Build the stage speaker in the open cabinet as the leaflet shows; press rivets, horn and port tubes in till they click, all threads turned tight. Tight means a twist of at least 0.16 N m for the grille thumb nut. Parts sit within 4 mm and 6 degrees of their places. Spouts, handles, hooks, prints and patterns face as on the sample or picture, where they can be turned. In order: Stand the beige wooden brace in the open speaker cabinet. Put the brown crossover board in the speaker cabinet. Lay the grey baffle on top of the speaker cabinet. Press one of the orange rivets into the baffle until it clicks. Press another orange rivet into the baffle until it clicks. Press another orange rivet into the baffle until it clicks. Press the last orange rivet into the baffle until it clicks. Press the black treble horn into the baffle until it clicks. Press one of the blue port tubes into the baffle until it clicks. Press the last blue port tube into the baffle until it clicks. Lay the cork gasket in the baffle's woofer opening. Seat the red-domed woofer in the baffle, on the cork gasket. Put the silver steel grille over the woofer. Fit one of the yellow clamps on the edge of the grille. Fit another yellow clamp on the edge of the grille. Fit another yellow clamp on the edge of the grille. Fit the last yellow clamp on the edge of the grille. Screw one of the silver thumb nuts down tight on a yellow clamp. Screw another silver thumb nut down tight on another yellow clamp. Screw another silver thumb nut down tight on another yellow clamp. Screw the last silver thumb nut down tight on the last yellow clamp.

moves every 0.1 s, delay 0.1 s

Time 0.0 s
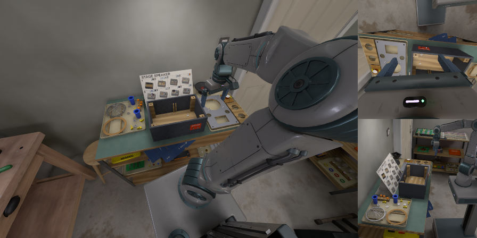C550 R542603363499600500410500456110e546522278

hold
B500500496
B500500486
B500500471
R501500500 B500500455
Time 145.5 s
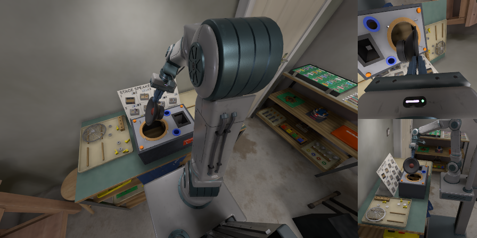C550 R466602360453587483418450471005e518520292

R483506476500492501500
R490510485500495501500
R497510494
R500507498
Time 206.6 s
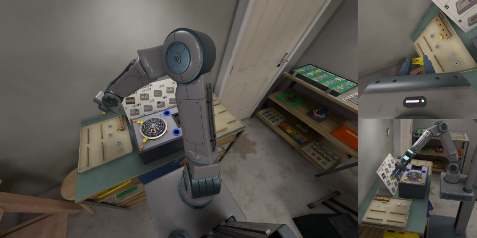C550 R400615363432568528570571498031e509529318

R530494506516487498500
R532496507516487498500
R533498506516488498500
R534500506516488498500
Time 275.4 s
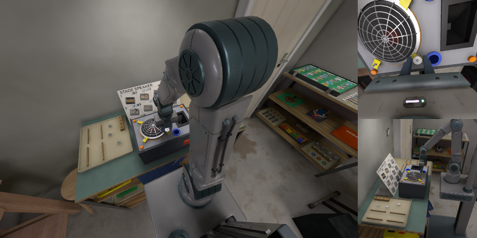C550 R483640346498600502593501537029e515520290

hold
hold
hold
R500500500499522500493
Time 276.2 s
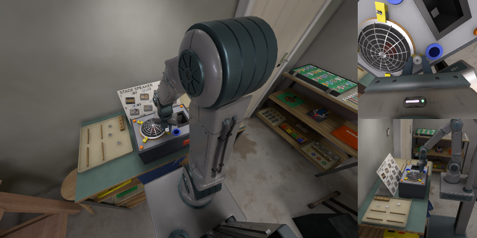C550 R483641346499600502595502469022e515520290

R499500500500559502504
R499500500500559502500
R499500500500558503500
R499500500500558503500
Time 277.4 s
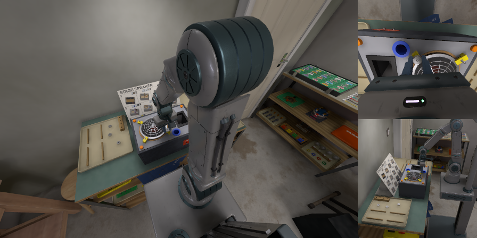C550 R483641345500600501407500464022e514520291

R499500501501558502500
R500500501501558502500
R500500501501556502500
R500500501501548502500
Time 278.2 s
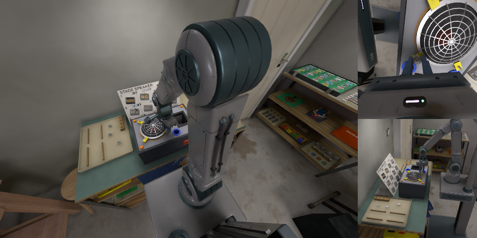C550 R483641345500600500442500581022e514520291

R500500501501532502500
R500500501501533502500
R500500501502533502500
R500500501502533502500
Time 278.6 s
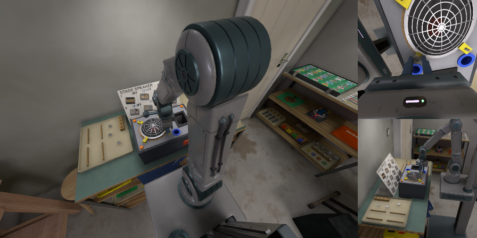C550 R483641345499600500482500598023e514520291

R500500501501533501500
R500500501501534501500
R500500501501534501500
R500500500501534501500
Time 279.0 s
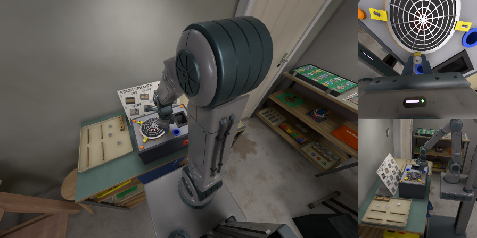C550 R483641346498600501526500597023e514520290

R500500500500532501500
R500500500500522500500
hold
hold
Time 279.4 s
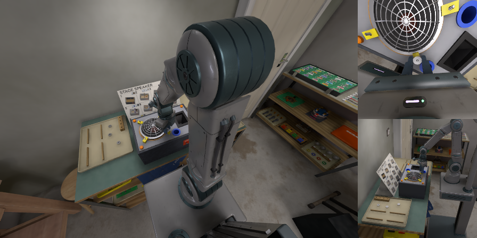C550 R483641346498600502551500586022e514520290

R501500500500503500500
R501500500500502500510
R501500500500502500507
hold
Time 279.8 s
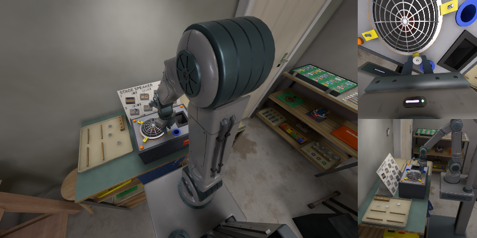C550 R483641346498600501553500585030e514520290

R500500500
R499500500500497500500
R500500500500477500500
R500500500500455499500
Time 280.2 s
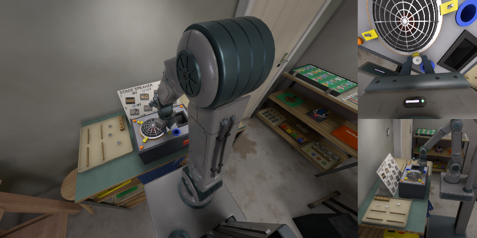C550 R483641346498600501543500590029e514520290

R500500500501443499500
R500500500501441499500
R500500500501441499500
R500500500500441499500
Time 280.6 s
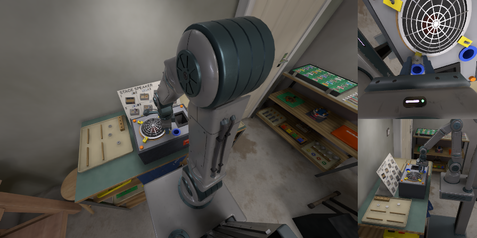C550 R483641346498600502464498593029e514520290

R500500500500441499500
R500500500500441499500
R500500500501441499500
R500500500501441499500
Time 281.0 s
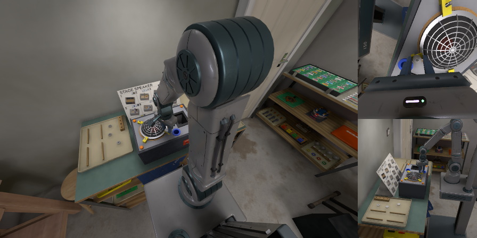C550 R483641346499600501407498537029e514520290

R501500500500441499500
R501500500500441499500
R500500500500441499500
R500499500501445499500
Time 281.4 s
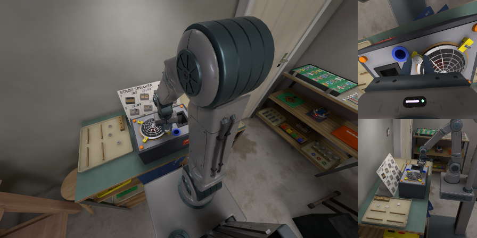C550 R483641346499600501410500456029e514520290

R500496500501464499500
R500492500500485500500
R500484500500497500500
R499476501
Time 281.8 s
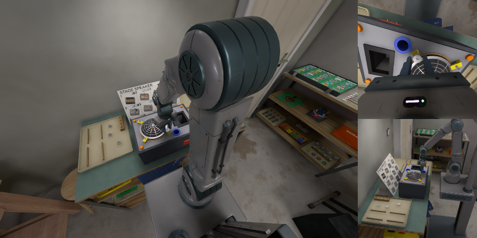C550 R483637345499600502429500429029e516520288

R496472500500499500500
R490473499500497500506
R477481499500494500500
R465492499500490500500
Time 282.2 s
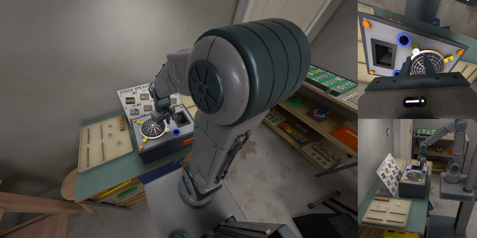C550 R479627345499600502432501426035e518519282

R453503499499486500500
R445509499500484500500
R441512499500482501500e478506534
R441513499500481501500
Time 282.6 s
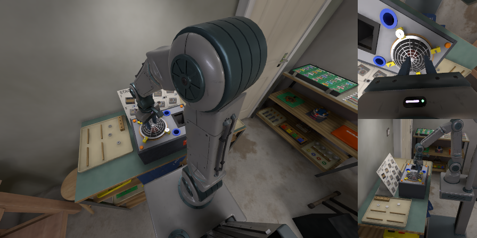C550 R458630344499600502450501413035e510521293

R443515501500482501500
R443518501501482501500
R444522502501483501500
R447526503501484501500
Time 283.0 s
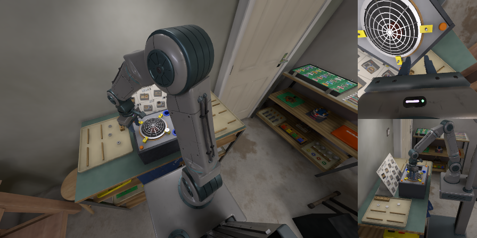C550 R434637344498600501473501404035e498527307

R451532504501485500500
R454536504501486500500
R457540505500487500500
R460543506500489499500
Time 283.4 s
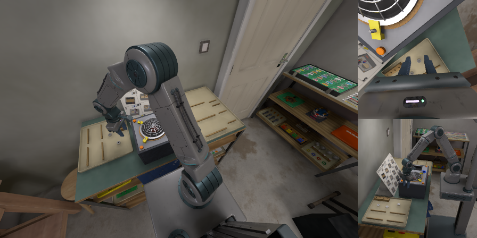C550 R415651345498600501493501400035e481538320

R464547506500490499500
R467548506500491499500
R473545506500493499500
R477539506500495499500
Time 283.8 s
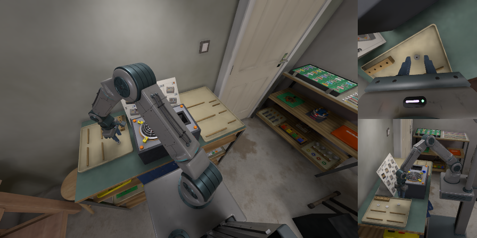C550 R401670347500600500506500400035e466554328

R484528503500496500500
R490517502
R496507501500499500500
hold
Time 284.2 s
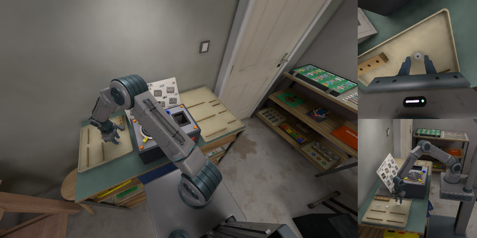C550 R396678348501600500510500400035e460562330

hold
hold
hold
R500505500500500501500
R500510499
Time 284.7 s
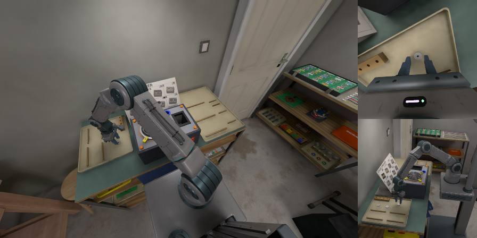C550 R396679348500600500510500400035e460562330

R501513499
R501512499
R500510500
R500507500
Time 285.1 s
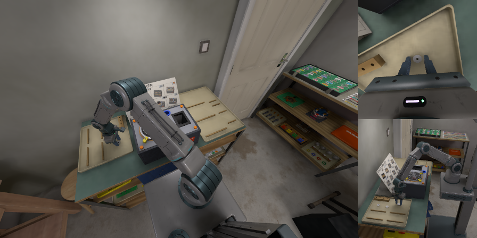C550 R396684348500600500510500400035e458565331

hold
hold
R500499500500500501494
hold
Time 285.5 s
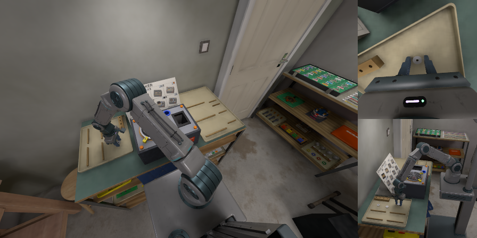C550 R396685348499600500510500400029e458565331

R500500500500500500494
hold
R500500500500500500494
hold
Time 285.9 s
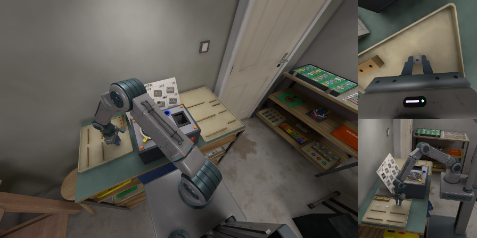C550 R396685348499600500510500400023e458565331

R500500500500500500494
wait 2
R501497500
R501492500500499500500
R502484501500496500500
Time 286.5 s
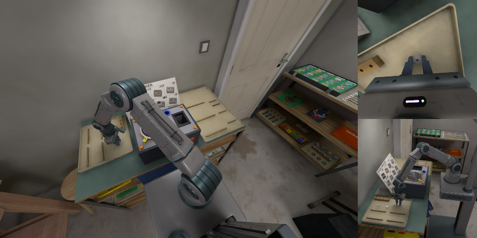C550 R396683348499600500510500401023e459564331

R504477501500493500500
R508469501499489500500
R511463501499485500500
R515461504499482500500
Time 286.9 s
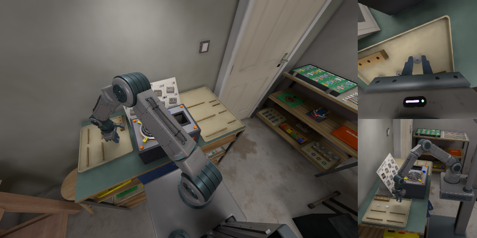C550 R399671348499600500525500403023e466557331

R519461505500480500500
R522461506500480500500
R525462507499480500500
R528464508499480500500
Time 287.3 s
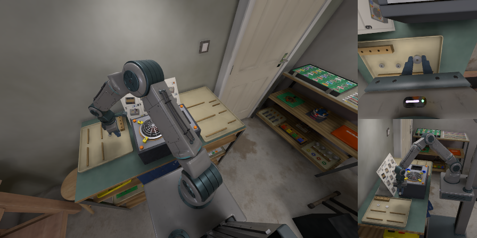C550 R408656351499600500551500414023e478547331

R531465510499479500500
R534467510500479500500
R535469511500479500500
R537471512500480500500
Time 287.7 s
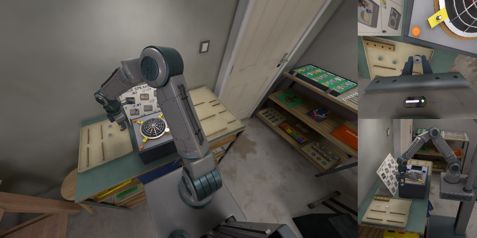C550 R421642355498600499574501433023e493538328

R538473512500480500500
R540477512500480500500
R541480513500479500500
R542484514500479500500
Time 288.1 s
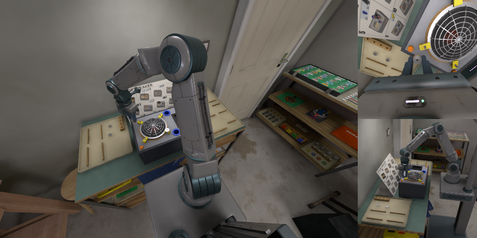C550 R437632361498600499590502456023e506532324

R542487513500479499500
R542492513500479499500
R541496513500480499500
R541501512500480500500e524496494
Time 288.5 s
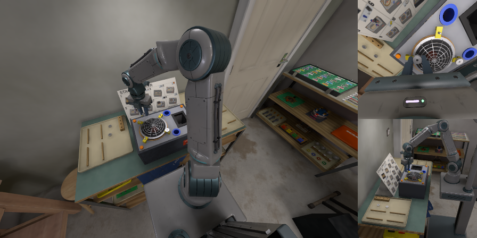C550 R454628366499600499599501484023e517529320

R539505511501480500500e522498496
R534510509501482499500
R526513508500486499500
R517513505500491499500
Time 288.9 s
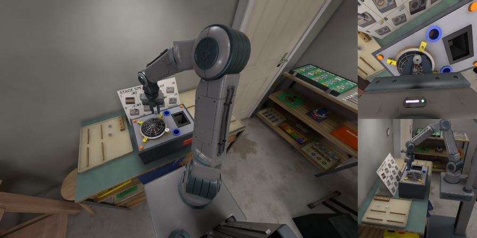C550 R468632371499600500600501509023e524528319

R510511503500495500500
hold
R500502500
hold
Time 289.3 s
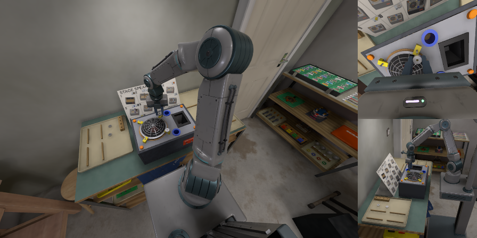C550 R470635371499600500599501514023e525529321

R500500500
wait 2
R500500500500498500500
R500501501500495500500
R500501503500490500500
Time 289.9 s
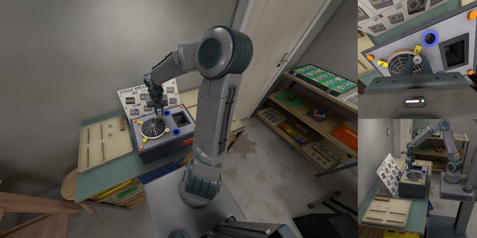C550 R470635371499600500599501517023e526529321

R500501504500486500500
R500501504500484501500
R500502504500483501500
R500502505500483501500
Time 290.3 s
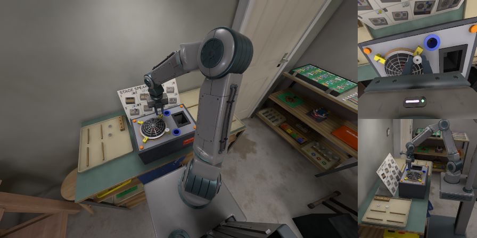C550 R470635373498600500593501537023e528531324

R500502504500484500500
R500501503500488500500
R500501502500492500500
R500502501
